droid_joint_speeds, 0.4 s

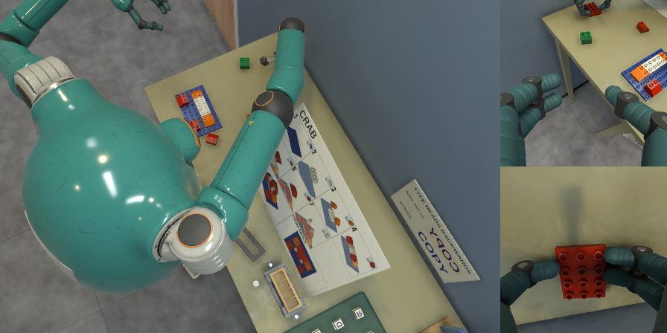R joints 101 3 -109 26 119 -70 -21, 578 41 4, 0 -1 -100, 48 88 0, 41, tips 0 -31 130, 12 26 130, -12 27 130. L joints -5 60 32 118 103 -74 48, 377 365 169, 46 -62 -64, -81 -59 -1, 45, tips 0 31 146, 12 -31 146, -12 -30 147. Torso joints 466. Base. Camera 37 -369 1130, 22 23 -95, 73 -68 0

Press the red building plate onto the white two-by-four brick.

[0.05, 0.07, 0.02, 0.12, -0.01, 0.00, 0.06, 0.80, 0.000, 0.006, -0.002, 0.000, -0.006, -0.001, 0.000, -0.008, -0.001, 0.00, 0.00, 0.00, 0.00, 0.00, 0.00, 0.00, 0.64, 0.000, 0.000, 0.000, 0.000, 0.000, 0.000, 0.000, 0.000, 0.000, 0.000, 0.000, 0.000, 0.000]
